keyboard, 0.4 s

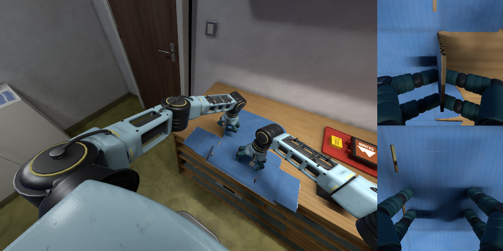R 292 587 273, 0 100 0, -83 0 56, 76, tips 19 -46 131, 19 46 131, -19 46 131, -19 -46 131. L 227 572 475, 8 99 12, -81 -1 58, 0, tips 19 6 109, 19 -8 109, -19 -6 108, -19 6 107. Base. Camera 1423, 0 76 65, 100 0 0

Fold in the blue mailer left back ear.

R> x2 index 0 -2 0 L> a13 r15 s24
